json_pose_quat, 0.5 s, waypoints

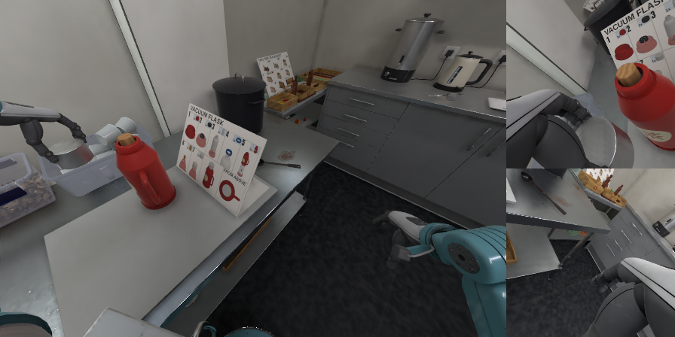R 428 -266 123, 0 0 -100, 100 0 0, 96, tips 15 -12 123, 21 106 124, 4 106 125. L 381 587 304, -1 0 -100, -98 -19 1, 67, tips 15 -6 125, 22 -89 125, 4 -89 125. Base. Head 14 43. Camera 146 21 574, 71 18 -68, 25 -97 0
{"right": {"position": [0.428, -0.266, 0.123], "rotation": [0.001, 0.707, 0.707, 0.000], "gripper": 0.096, "thumb": [0.015, -0.012, 0.123], "index": [0.021, 0.106, 0.124], "middle": [0.004, 0.106, 0.125]}, "left": {"position": [0.381, 0.587, 0.304], "rotation": [0.004, 0.770, -0.638, -0.002], "gripper": 0.067, "thumb": [0.015, -0.006, 0.125], "index": [0.022, -0.089, 0.125], "middle": [0.004, -0.089, 0.125]}, "base": [0.000, 0.000, 0.000], "head": [0.251, 0.752]}

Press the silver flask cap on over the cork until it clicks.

{"right": {"position": [0.428, -0.266, 0.122], "rotation": [0.000, 0.707, 0.707, 0.000]}, "left": {"position": [0.459, 0.512, 0.364], "rotation": [0.001, 0.766, -0.643, -0.001], "gripper": 0.053, "thumb": [0.019, -0.055, 0.112], "index": [0.020, -0.056, 0.120], "middle": [0.005, -0.069, 0.122]}}
